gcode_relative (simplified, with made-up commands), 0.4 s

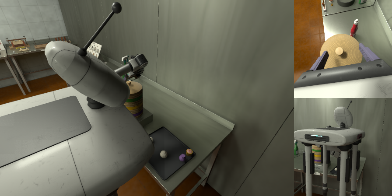R 536 484 398, 2 66 -75, 99 8 9, 97. Base. Camera 91 -380 872, 46 69 -56, 83 -56 -1

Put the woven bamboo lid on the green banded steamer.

G91 G1 X47.2 Y-44.4 Z17.1 A6.2 B-6.6 C-0.6 S110.0
